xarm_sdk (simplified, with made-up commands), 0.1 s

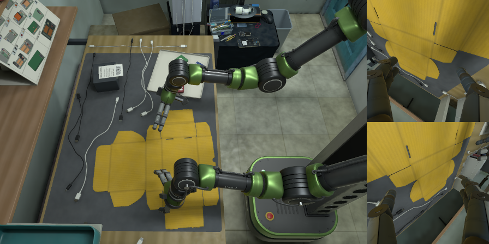R 740 -105 917, 36 59 -72, -6 79 62, 126, tips 0 -75 146, 12 74 147, -12 74 147. L 718 183 900, 44 -35 -83, -7 90 -42, 119, tips 0 68 146, 12 -68 147, -12 -68 147. Base. Camera 623 476 1890, 1 -51 -86, -100 -1 -1
right.set_servo_cartesian([739.6, -105.0, 916.6, 139.4, 18.6, 169.0])
right.set_gripper_position(850)
right.move_thumb(0.0, -74.9, 145.6)
right.move_index(11.5, 73.7, 146.7)
right.move_middle(-11.5, 73.7, 146.7)
left.set_servo_cartesian([718.0, 183.0, 899.6, -152.9, 21.7, -164.7])
left.set_gripper_position(799)
left.move_thumb(0.0, 68.0, 145.7)
left.move_index(11.5, -67.6, 146.8)
left.move_middle(-11.5, -67.6, 146.8)
base.move(0.0, 0.0, 0.0)

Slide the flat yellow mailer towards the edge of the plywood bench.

right.set_servo_cartesian([740.7, -105.4, 908.2, 139.3, 18.6, 169.0])
right.move_index(11.5, 73.6, 146.8)
right.move_middle(-11.5, 73.6, 146.8)
left.set_servo_cartesian([719.1, 183.0, 891.7, -152.9, 21.7, -164.7])
left.move_thumb(0.0, 68.3, 145.6)
left.move_index(11.5, -67.7, 147.1)
left.move_middle(-11.5, -67.7, 147.1)
